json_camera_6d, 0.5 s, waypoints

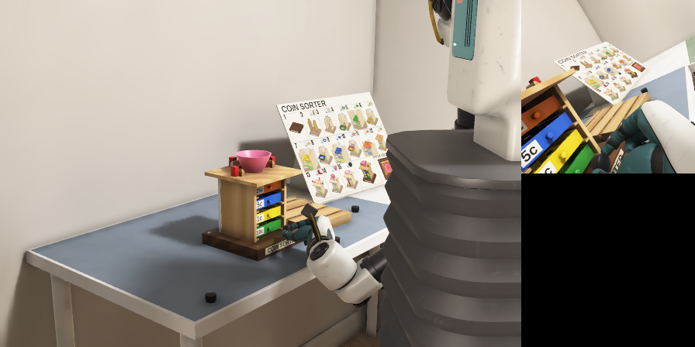R 67 123 1405, -66 6 75, 67 -42 62, 7, tips 15 31 125, 15 62 126, 6 44 67, -10 41 60, -21 40 54. Base. Camera 516, -1 -97 -24
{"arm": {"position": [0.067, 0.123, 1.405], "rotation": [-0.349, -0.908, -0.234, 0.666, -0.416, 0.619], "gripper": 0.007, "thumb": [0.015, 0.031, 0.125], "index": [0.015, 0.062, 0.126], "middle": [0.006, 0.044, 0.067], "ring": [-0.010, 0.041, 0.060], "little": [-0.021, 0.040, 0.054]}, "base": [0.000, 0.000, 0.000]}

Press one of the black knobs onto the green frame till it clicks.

{"arm": {"position": [0.050, 0.128, 1.419], "rotation": [-0.362, -0.900, -0.242, 0.653, -0.430, 0.623], "gripper": 0.000, "thumb": [0.015, 0.038, 0.123], "index": [0.016, 0.054, 0.124], "middle": [0.006, 0.044, 0.066], "ring": [-0.011, 0.042, 0.059], "little": [-0.021, 0.041, 0.054]}, "base": [0.000, 0.000, 0.000]}
